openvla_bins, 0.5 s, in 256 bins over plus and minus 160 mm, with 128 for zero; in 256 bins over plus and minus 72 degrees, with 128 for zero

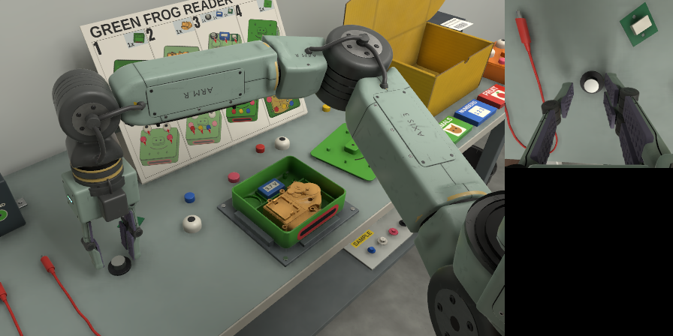R -210 123 659, -6 80 59, 79 -33 52, 40. Camera 555, -1 -77 -64

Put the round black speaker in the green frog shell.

128 135 134 128 128 128 73
